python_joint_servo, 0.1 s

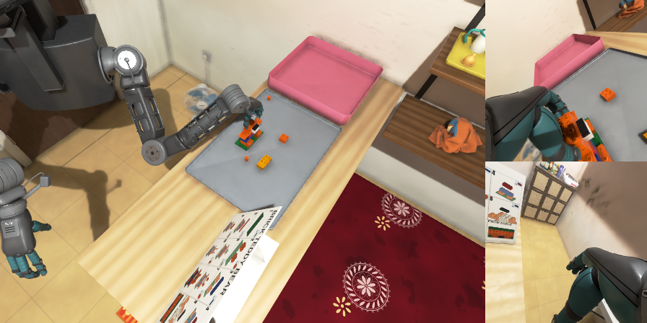R joints 96 15 -82 80 -119 84 -116, 636 10 1011, 0 0 -100, 100 0 0, 96, tips 15 -12 123, 21 106 124, 4 106 125, -13 107 122. L joints 46 4 65 118 -74 -97 25, 205 669 900, -1 0 -100, 66 -75 -1, 58, tips 15 -11 124, 24 -83 125, 6 -83 125, -10 -43 55. Torso joints 229. Base. Camera 950 424 1781, -53 16 -83, 21 98 5
right.servo_j([1.679, 0.270, -1.437, 1.392, -2.077, 1.463, -2.026])
right.gripper.move(0.096)
right.move_thumb(0.015, -0.012, 0.123)
right.move_index(0.021, 0.106, 0.124)
right.move_middle(0.004, 0.106, 0.125)
right.move_ring(-0.013, 0.107, 0.122)
left.servo_j([0.796, 0.064, 1.129, 2.056, -1.297, -1.687, 0.440])
left.gripper.move(0.058)
left.move_thumb(0.015, -0.011, 0.124)
left.move_index(0.024, -0.083, 0.125)
left.move_middle(0.006, -0.083, 0.125)
left.move_ring(-0.010, -0.043, 0.055)
torso.move(0.229)
base.move(0.000, 0.000, 0.000)

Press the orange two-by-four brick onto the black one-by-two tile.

left.servo_j([0.790, 0.056, 1.135, 2.059, -1.292, -1.681, 0.445])
left.gripper.move(0.043)
left.move_thumb(0.017, -0.042, 0.118)
left.move_index(0.022, -0.069, 0.124)
left.move_middle(0.006, -0.068, 0.122)
left.move_ring(-0.010, -0.042, 0.056)
